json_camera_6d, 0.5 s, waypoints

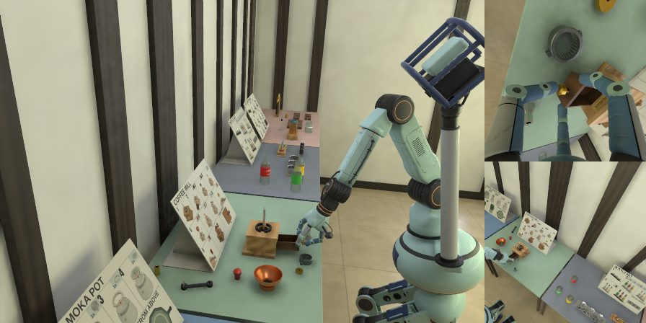R 230 304 1462, -44 80 40, -88 -48 -2, 46, tips 0 -21 142, 33 13 146, -33 13 146. Base. Camera 855, 3 -93 -36
{"arm": {"position": [0.230, 0.304, 1.462], "rotation": [-0.179, 0.360, -0.916, -0.878, -0.479, -0.017], "gripper": 0.046, "thumb": [0.000, -0.021, 0.142], "index": [0.033, 0.013, 0.146], "middle": [-0.033, 0.013, 0.146]}, "base": [0.000, 0.000, 0.000]}

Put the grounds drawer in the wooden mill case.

{"arm": {"position": [0.212, 0.309, 1.467], "rotation": [-0.179, 0.363, -0.914, -0.852, -0.521, -0.040], "gripper": 0.030, "thumb": [0.000, -0.019, 0.142], "index": [0.007, 0.010, 0.138], "middle": [-0.008, 0.010, 0.138]}, "base": [0.000, 0.000, 0.000]}
